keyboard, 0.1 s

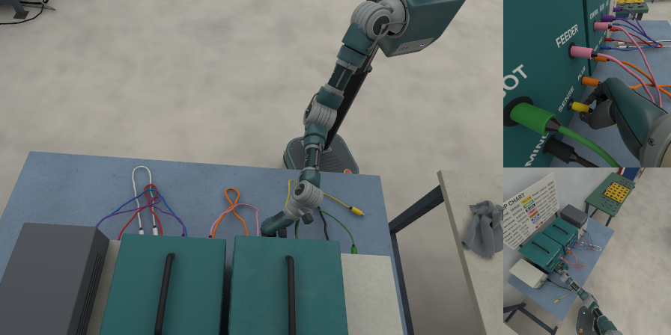R 151 1052 279, 5 77 -64, -100 5 -2, 3, tips 15 34 124, 16 59 126, 7 45 63, -10 43 56, -22 42 51. Base. Camera 1108, 7 87 49, 100 -8 0

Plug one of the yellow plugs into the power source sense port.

> r1 s2 x3
